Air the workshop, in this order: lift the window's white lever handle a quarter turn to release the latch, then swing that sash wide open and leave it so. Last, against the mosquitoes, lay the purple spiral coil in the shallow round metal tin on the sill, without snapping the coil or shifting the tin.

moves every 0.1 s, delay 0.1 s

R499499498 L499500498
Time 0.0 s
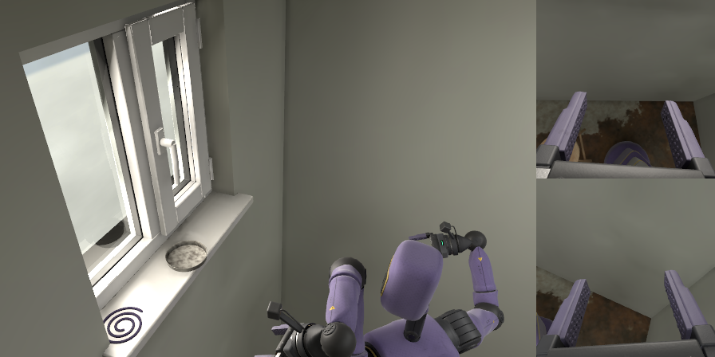C531 R614729516405530512501464593068e662754470 L498691400430559540547497588068e545674433

R499498498 L499499498
R499495498e501495500 L499496498e501497501
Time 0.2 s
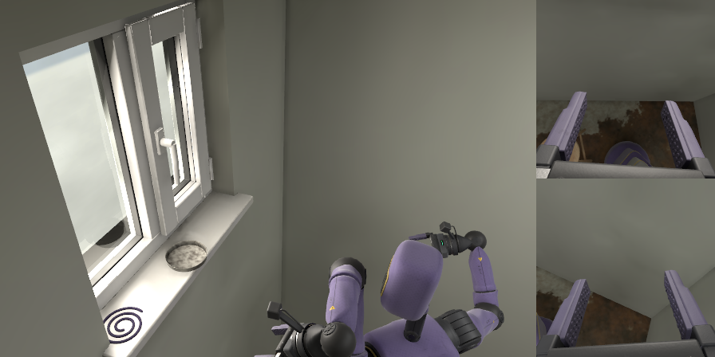C531 R614729516405529512501464593068e662754470 L498690400430559540548497588068e545674433

R500492498e501490499 L500492498e502492501
R500488498e501487499 L500489498e503488501
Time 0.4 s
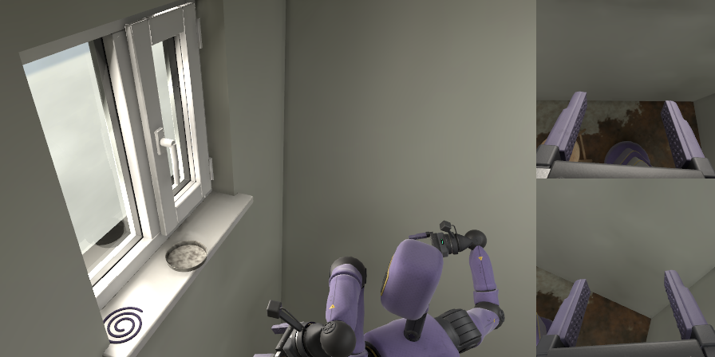C531 R614727516405529512501464593068e662752470 L499689400430559540548497588068e546672433

R499484498e501483499 L499485498e503485501
R499481498e502479499 L499482498e502482501
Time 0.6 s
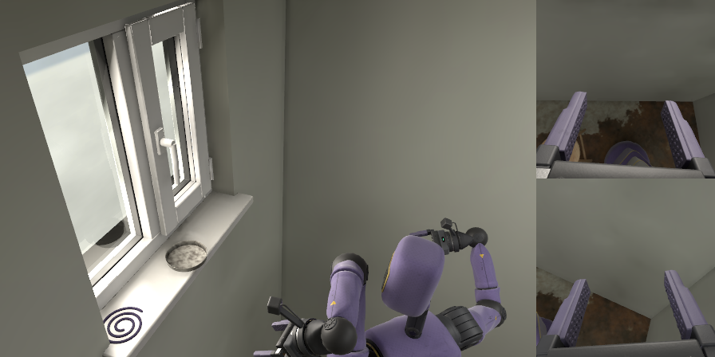C531 R614724516405529512501464593068e663748470 L499685400430559540548497588068e546669433

R499478498e502477499 L499479498e502480500
R500475498e502475501 L499475498e502480500
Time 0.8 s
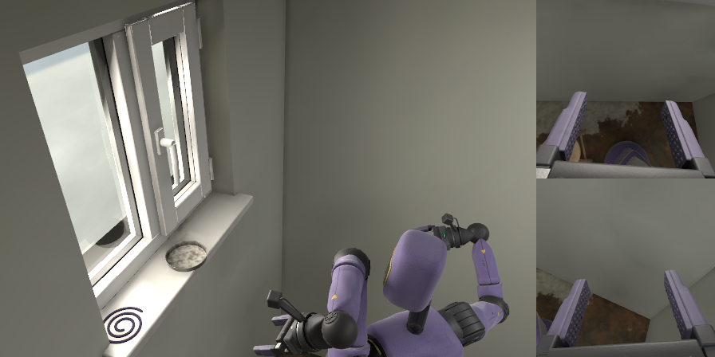C531 R614719516405530512501464593068e663743470 L499681400430559540548497588068e547664432

R500474498e501475501 L499475498e502480500
R499476498e501476501 L499477498e501480500
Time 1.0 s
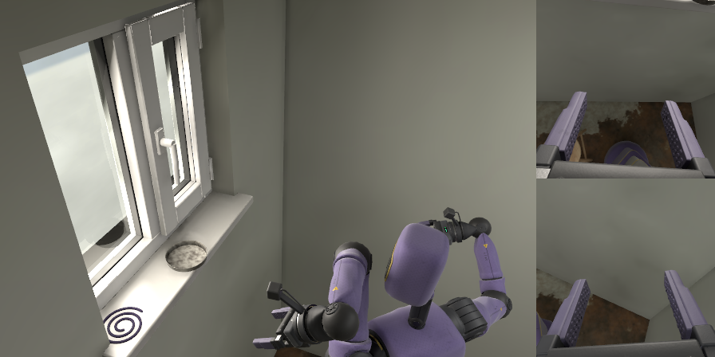C531 R614713516405530512501464593068e664738470 L499675400430559540548497588068e547660432

R499478498e501478500 L499479498e501480501
R499478498e501478500 L499479498e501480501
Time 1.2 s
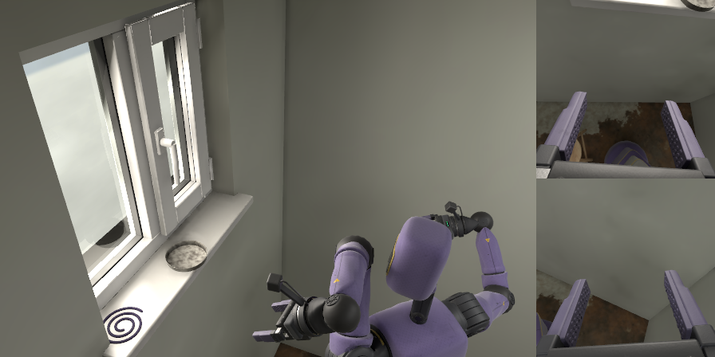C531 R614709516405530512501464593068e664733470 L498670400430559540548497588068e547655432

R499478498e501478500 L499479498e501480501
R499480498e500479500 L499480498e501480501
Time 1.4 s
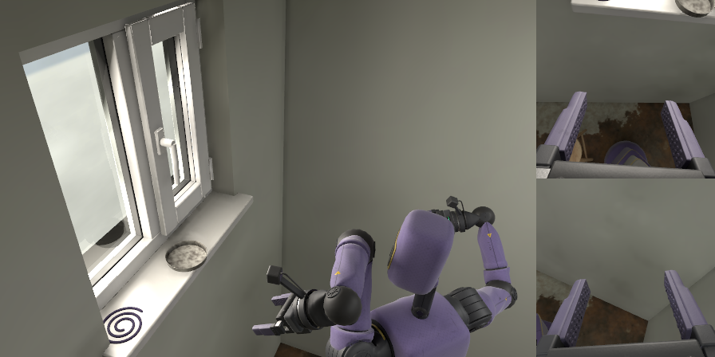C531 R614704516405529512501464593068e664728469 L498665400430559540548497588068e547650432

R500479498e500479500 L500480498e501480501
R500478498e500478500 L500479498e501480501
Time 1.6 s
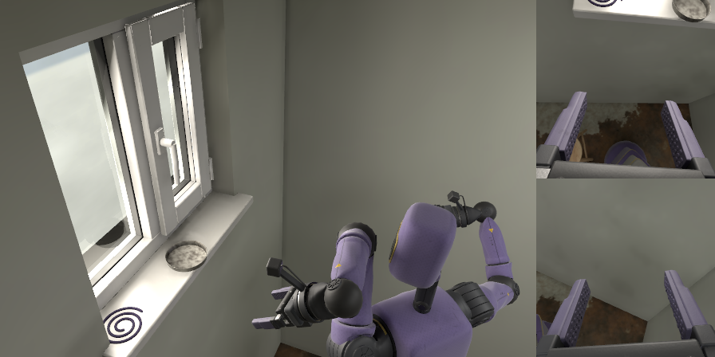C531 R614699516405529512501464593068e664723469 L499661400430559540548497588068e548646432

R499479498e500478500 L499480498e501480501
R499479498e500478500 L499479498e501480501
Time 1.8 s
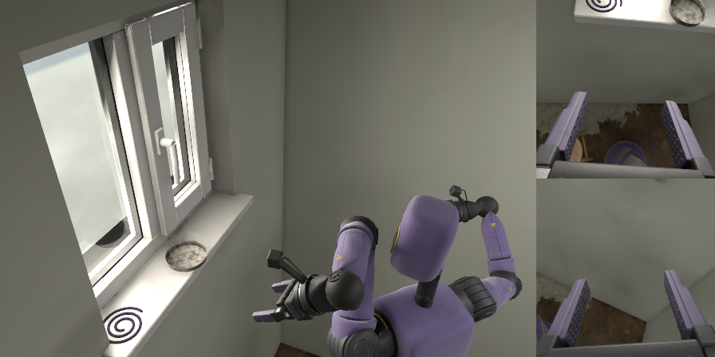C531 R614695516405529512501464593068e664718469 L499656400430559540548497588068e548641432

R499479498e500479500 L499479498e501480501
R499478498e501478500 L499479497e501480501
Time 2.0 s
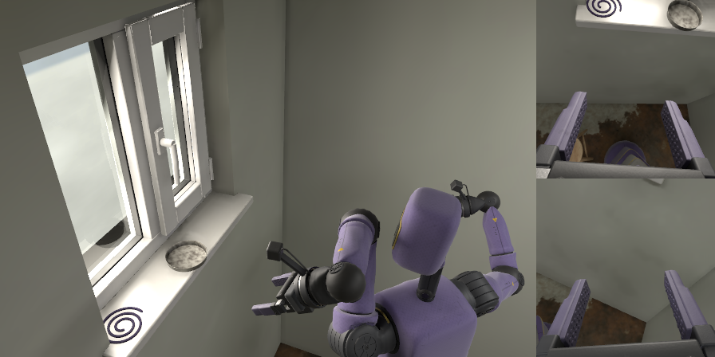C531 R614690516405529512501464593068e664714469 L499651400430559540547497588068e548636432

R499479498e501479500 L499480498e501481501
R499480498e500480500 L499481498e501481501
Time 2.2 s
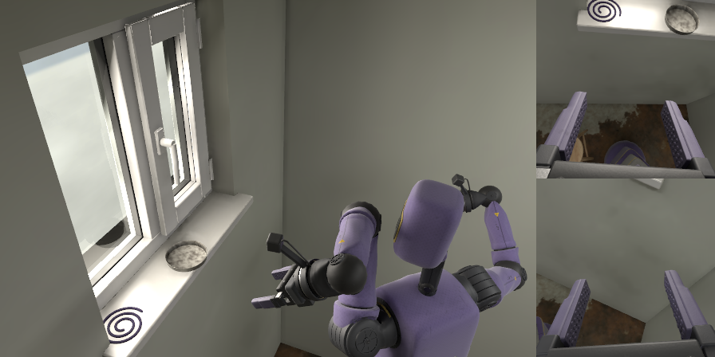C531 R614685516405530512501464593068e664709469 L499647400430559540547497588068e548632432

R499479498e500479500 L499480498e501481501
R500479498e500479500 L499480498e501481501
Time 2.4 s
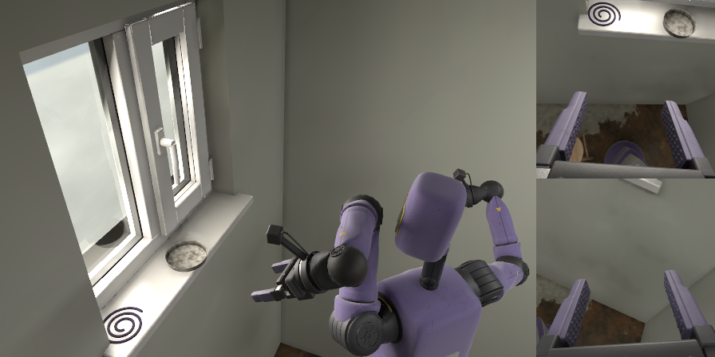C531 R614681516405530512501464593068e665704469 L499642400430559540547497588068e548628432

R500480497e500480500 L499481498e501481502
R499479497e500479500 L499480498e501481501
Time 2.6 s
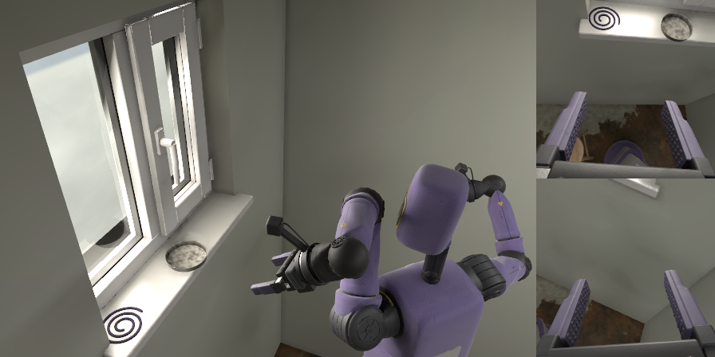C531 R614677516405530512501464593068e665700469 L499638400430559540547497588068e548623432

R499478498e500478500 L499479498e501481501
R499480498e500480500 L499481497e501481502
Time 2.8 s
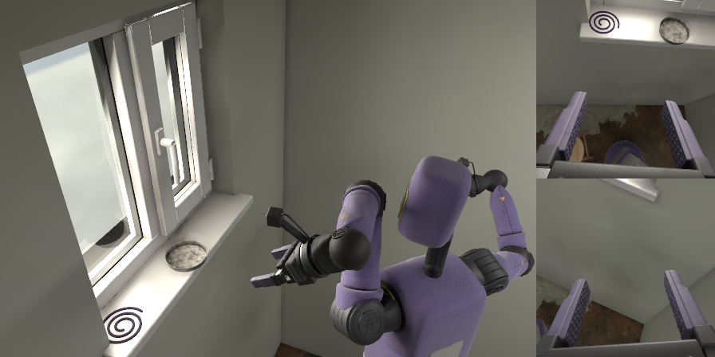C531 R614672516405530512501464593068e665695469 L498633400430559540548497588068e549619432

R499481498e500480500 L499481498e501481502
R499479498e500479500 L499479498e501481501
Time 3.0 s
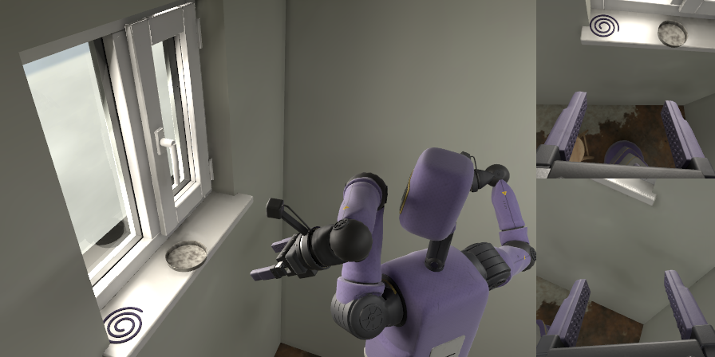C531 R614668516405529512501464593068e665691469 L498629400430559540548497588068e549614432

R499479498e500479500 L499480498e500481501
R499480497e500480500 L499481497e500481502
